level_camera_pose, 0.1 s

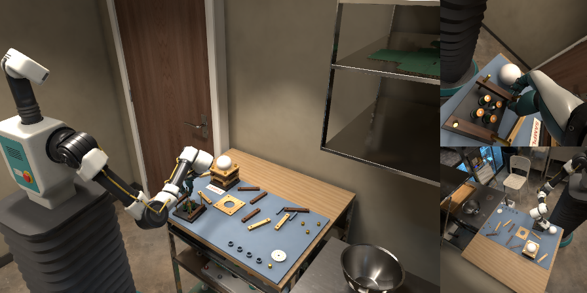R -193 905 1209, 2 100 0, -81 1 58, 12, tips 15 34 124, 24 60 125, 6 61 125, -10 42 56, -22 41 51. Base. Camera 983, -2 48 87, 100 5 0
R452726552502600500419501558012t500500500i500500500m500500500r500500500l500500500 B500500500

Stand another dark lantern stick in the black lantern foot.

R452728552502600500419501559000t502510497i499496499m500495498r500499501l501500501
